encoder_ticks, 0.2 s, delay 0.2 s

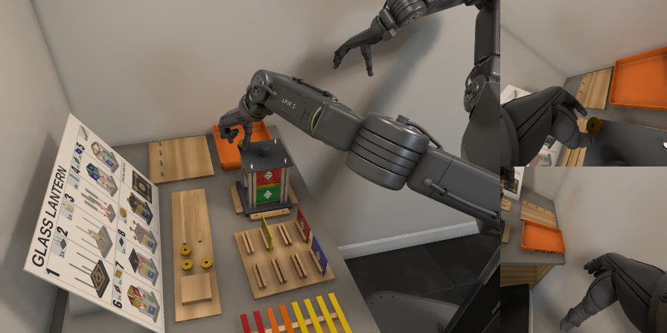R joints 11 125 13 131 98 -67 67, 402 -309 250, 0 0 -100, 95 -32 0, 81, tips 13 -10 103, 18 89 104, 3 90 105, -11 90 102, -24 88 86. L joints 114 8 -116 65 98 -52 41, 658 -20 163, 0 0 -100, -95 31 0, 18, tips 7 -17 104, 13 -59 105, 5 -37 62, -8 -34 55, -18 -32 49. Torso joints 655. Base. Camera 450 691 695, 19 -75 -64, -97 -23 -1
2175,3465,2192,3544,3159,1285,2814,81,13,-10,103,18,89,104,3,90,105,-11,90,102,-24,88,86,3344,2138,732,2784,3158,1461,2512,18,7,-17,104,13,-59,105,5,-37,62,-8,-34,55,-18,-32,49,655,0,0,2048

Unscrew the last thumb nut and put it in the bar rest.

2173,3468,2195,3544,3160,1285,2817,81,13,-10,103,18,89,104,3,90,105,-11,90,102,-24,88,86,3384,2158,724,2906,3113,1465,2626,14,15,-21,105,13,-59,105,5,-37,63,-8,-34,55,-18,-32,49,655,0,0,2048
